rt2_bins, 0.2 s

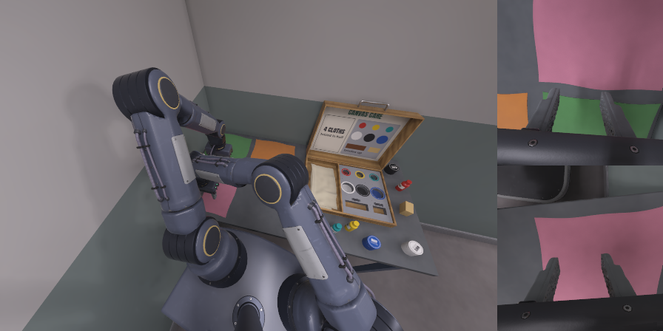R 242 328 119, 0 0 -100, -20 98 -1, 49. L 419 364 118, 0 -1 -100, -20 98 -1, 48. Base. Head 26 54. Camera 38 35 775, 52 25 -81, 44 -90 0

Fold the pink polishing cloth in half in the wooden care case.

0 122 142 112 128 128 128 140 122 142 112 128 128 128 143 128 128 128 128 128
